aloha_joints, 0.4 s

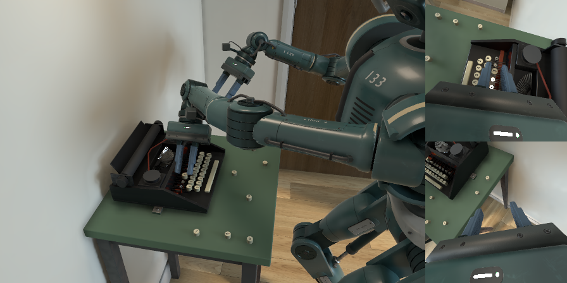R joints 15 54 -1 107 -101 75 -27, 492 -318 901, 49 48 -73, 71 -71 1, 60. L joints 85 -14 -105 43 -107 114 145, 519 44 868, 0 70 -72, 100 1 0, 22. Torso joints 337. Base. Camera 282 700 1444, 19 -79 -58, -98 -22 -3
[1.489, -0.246, -1.841, 0.756, -1.865, 1.993, 2.535, 0.20, 0.265, 0.938, -0.020, 1.873, -1.766, 1.309, -0.478, 0.54, 0.337, 0.000, 0.000, 0.000]

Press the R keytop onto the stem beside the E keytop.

[1.686, -0.006, -1.921, 1.214, -1.609, 1.796, 2.378, 0.24, 0.264, 0.933, -0.016, 1.874, -1.769, 1.313, -0.479, 0.54, 0.337, 0.000, 0.000, 0.000]
